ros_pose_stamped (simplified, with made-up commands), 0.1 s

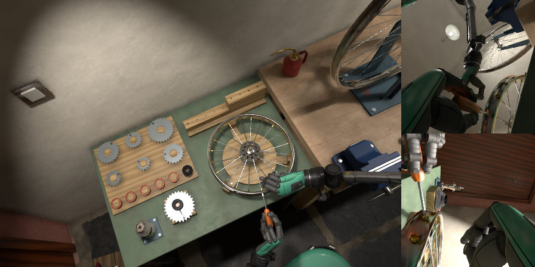R 554 -24 148, 83 36 -42, -25 92 31, 0, tips 21 44 80, 17 48 125, 6 44 75, -10 40 66, -23 39 60. L 449 28 56, 90 -37 24, 43 61 -67, 11, tips 15 -32 124, 24 -58 125, 6 -58 125, -10 -43 56, -22 -42 50. Base. Camera 387 207 1181, 39 -13 -91, -54 -83 -11
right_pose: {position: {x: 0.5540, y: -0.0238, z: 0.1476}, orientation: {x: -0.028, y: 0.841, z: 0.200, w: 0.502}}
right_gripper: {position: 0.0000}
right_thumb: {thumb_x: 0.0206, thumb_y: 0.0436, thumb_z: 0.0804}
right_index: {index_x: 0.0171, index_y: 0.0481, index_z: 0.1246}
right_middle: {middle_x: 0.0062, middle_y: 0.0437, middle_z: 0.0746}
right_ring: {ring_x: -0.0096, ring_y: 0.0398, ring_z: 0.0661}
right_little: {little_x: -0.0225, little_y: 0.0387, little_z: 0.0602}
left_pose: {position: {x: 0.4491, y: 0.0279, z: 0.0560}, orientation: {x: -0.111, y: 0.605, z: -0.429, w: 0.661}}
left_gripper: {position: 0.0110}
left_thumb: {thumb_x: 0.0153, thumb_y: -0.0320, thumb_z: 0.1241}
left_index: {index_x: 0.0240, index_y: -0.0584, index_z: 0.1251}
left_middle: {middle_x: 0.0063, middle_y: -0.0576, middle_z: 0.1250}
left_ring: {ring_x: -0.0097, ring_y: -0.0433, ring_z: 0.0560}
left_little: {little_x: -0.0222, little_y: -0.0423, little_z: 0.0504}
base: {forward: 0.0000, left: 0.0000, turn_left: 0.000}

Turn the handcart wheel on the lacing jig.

right_pose: {position: {x: 0.5539, y: -0.0237, z: 0.1475}, orientation: {x: -0.028, y: 0.841, z: 0.200, w: 0.502}}
right_thumb: {thumb_x: 0.0206, thumb_y: 0.0437, thumb_z: 0.0799}
right_index: {index_x: 0.0173, index_y: 0.0481, index_z: 0.1243}
right_middle: {middle_x: 0.0062, middle_y: 0.0437, middle_z: 0.0745}
right_ring: {ring_x: -0.0097, ring_y: 0.0400, ring_z: 0.0667}
right_little: {little_x: -0.0225, little_y: 0.0387, little_z: 0.0601}
left_pose: {position: {x: 0.4493, y: 0.0279, z: 0.0566}, orientation: {x: -0.084, y: 0.611, z: -0.397, w: 0.680}}
left_gripper: {position: 0.0000}
left_thumb: {thumb_x: 0.0172, thumb_y: -0.0512, thumb_z: 0.1177}
left_index: {index_x: 0.0208, index_y: -0.0452, index_z: 0.1204}
left_middle: {middle_x: 0.0061, middle_y: -0.0524, middle_z: 0.1228}
left_ring: {ring_x: -0.0098, ring_y: -0.0434, ring_z: 0.0560}
left_little: {little_x: -0.0219, little_y: -0.0424, little_z: 0.0504}
base: {forward: -0.0001, left: 0.0000, turn_left: 0.000}
